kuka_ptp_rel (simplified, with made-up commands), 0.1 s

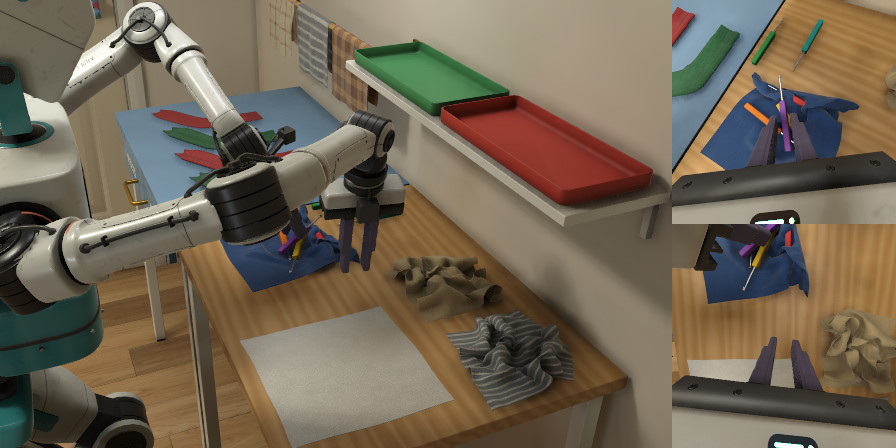R joints 114 29 -115 74 -59 78 -41, 553 -151 853, 1 17 -99, 98 -17 -2, 25. L joints 122 0 -121 93 -86 76 122, 512 45 823, 42 30 -85, 58 -82 -1, 22. Torso joints 198. Base. Camera 96 -1138 1554, 34 80 -50, 92 -39 0

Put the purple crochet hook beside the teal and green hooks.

L: PTP_REL {A1 -0.18, A2 0.07, A3 -0.17, A4 -0.11, A5 -0.17, A6 -0.16, A7 -0.09}
